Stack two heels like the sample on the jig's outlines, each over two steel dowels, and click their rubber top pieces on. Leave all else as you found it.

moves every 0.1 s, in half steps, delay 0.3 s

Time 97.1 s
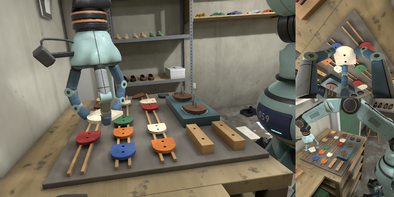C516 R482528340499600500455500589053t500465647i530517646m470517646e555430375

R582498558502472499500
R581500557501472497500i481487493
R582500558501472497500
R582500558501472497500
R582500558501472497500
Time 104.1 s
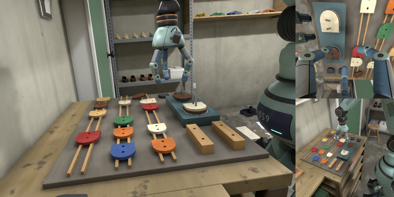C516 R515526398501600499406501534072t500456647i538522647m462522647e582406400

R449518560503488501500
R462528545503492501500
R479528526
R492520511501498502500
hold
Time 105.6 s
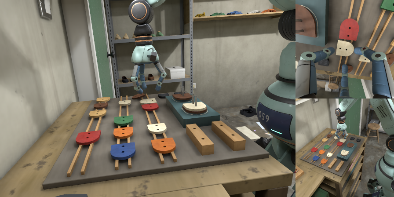C516 R498539418500600500402500520057t500463646i531518646m469518645e563418408

R500522500
R500510500
hold
hold
hold
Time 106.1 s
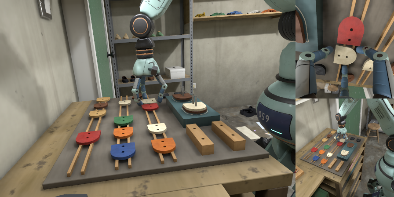C516 R498548418500600500402500520067t500459647i536521646m464520646e558422408

Rt500512500i490494500m510495500
hold
Rt500512500i490494500m510494500
Rt500502499i496498499m503498499
Rt500508497i488493496m511494496
Rt500514494i481489492m518490492
Rt500516494i479488491m520489492
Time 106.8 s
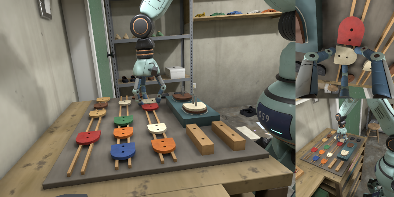C516 R498548418500600500402500520056t500466648i532519648m468518647e558422408

Ri480488492
hold
hold
R500490500
R500478500500498500500
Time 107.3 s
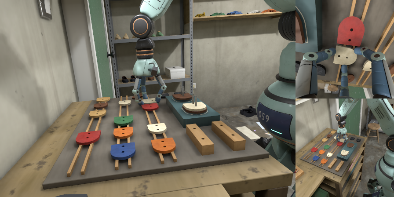C516 R498548418500600500402500520054t500466646i531518647m469517646e557422408

R502458499500488500500i481487492m516493495
R502440499500476500500
R504436498500458500500
R508442498500442500500
R517448494500436500500i482485492
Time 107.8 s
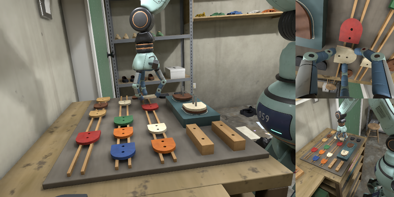C516 R498540418500600500401500510051t500467646i530519646m472516646e562418408

R526456490500436500500
R538474486499436498500
R548492484501436497500
R553500481502434499500
R555502480500434500500
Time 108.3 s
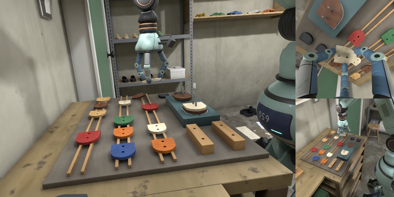C516 R504527416500600500411499454051t500467646i530518646m472516646e573411406

R555500480499434498500
R556500482499436498500i482484492m516493494
R558504481500438500500
R555506480500446500500
R540512485499466498500i483485492m515493494
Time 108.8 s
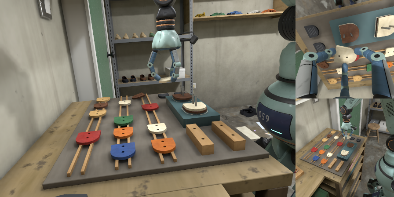C516 R519527410500600500456500410051t500467646i530518646m472516646e583405403

R523516493499488498500
R510512497
hold
hold
hold
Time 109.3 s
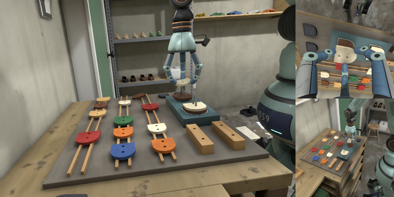C516 R529530407500600500481500402051t500467646i531517646m473516646e588403402

R498500501497500508500
R499498503494498516500
R504496503493498521500
R504498503492498520500
R501500502496500511500i482484492m514492495
hold
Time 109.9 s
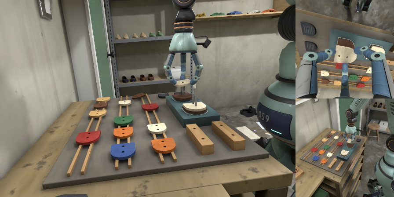C516 R529530408492600497482495402051t500467646i531517646m473516646e592402403

hold
hold
hold
R500504500t501515496i481485492m512492495
R500508500
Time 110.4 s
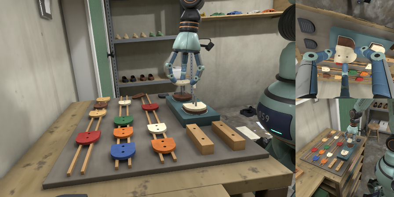C516 R529530408485599494482492402051t500466646i531517646m474516646e594401403

R500510500
R500510500499500503500
R500510500
R502510499500500500500
R500510500
R500512500
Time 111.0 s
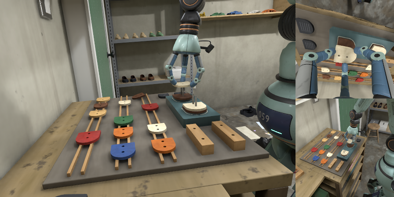C516 R528532408484599494483491402051t500466646i531517646m473516646e592402403

R500512500
R500512500
R500512500t501516495i481485492m511492496
R500512500
R500514500
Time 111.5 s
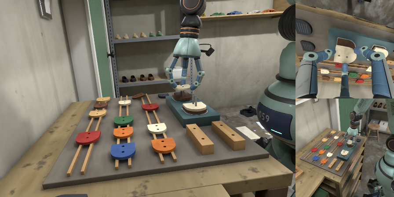C516 R529534408484599494483491402051t500466646i531517646m473516646e590402403

R498514501
R498512501
R500512500
R500512500
R498512501
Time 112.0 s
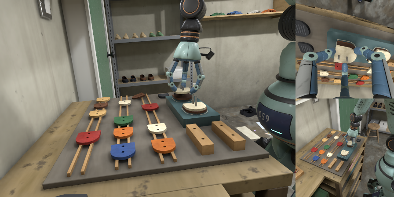C516 R529537408485599494483491402051t500466646i531517646m473515646e587404404

R498512501t501516495m510493496
R500512500
R500512500
R498512501t501516495i483485493
R498510501
